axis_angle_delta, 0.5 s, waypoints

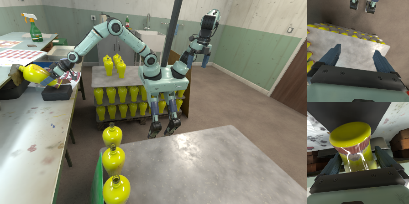R -18 -845 119, -2 -80 -60, 100 -3 0, 94. L 297 -15 296, 0 0 -100, 0 100 0, 94. Camera 955 -576 544, -76 36 -54, 37 92 11

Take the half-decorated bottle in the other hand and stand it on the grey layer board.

right position: 0.1 -1.3 -0.8; rotation: -1.00 0.03 -0.01 6.5
left position: 0.0 0.0 0.0
